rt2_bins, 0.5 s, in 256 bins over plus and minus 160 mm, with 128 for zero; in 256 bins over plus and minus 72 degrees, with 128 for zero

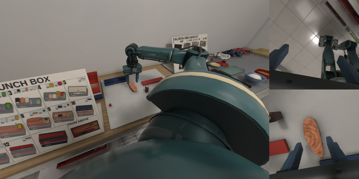R 391 -457 68, 0 1 -100, 51 86 1, 54. L 273 330 223, 0 0 -100, 0 -100 0, 110. Base. Head -53 42. Camera 80 -67 443, 45 -59 -67, -80 -60 0

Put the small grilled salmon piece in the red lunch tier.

0 128 126 100 128 128 127 130 128 128 128 128 128 128 0 128 128 128 128 128
